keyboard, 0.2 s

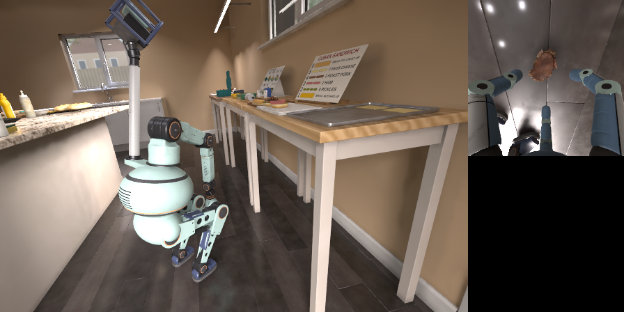R -244 921 1354, -2 100 -1, 95 1 -30, 85, tips 0 -51 146, 44 25 147, -44 25 146. Base. Camera 1028, -3 32 95, 100 9 0

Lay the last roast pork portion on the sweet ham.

> a1 f25 s8
